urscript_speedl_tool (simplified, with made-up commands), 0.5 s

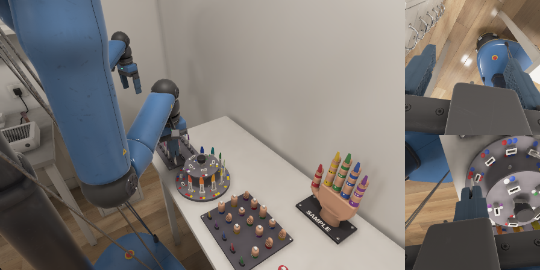R -124 506 619, -1 100 0, 87 1 49, 2. L -370 461 1068, 0 100 0, 76 0 -65, 94. Base. Camera 634, -3 58 81, 100 5 0

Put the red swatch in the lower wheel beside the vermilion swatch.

right: speedl(in_tool([-0.103, -0.006, 0.077, 0.00, 0.00, 0.00]), a=5)
right: rq_move(254)
left: speedl(in_tool([0.000, 0.000, 0.000, 0.00, 0.00, 0.00]), a=5)
left: rq_move(0)
set_base([0.000, 0.000, 0.000])
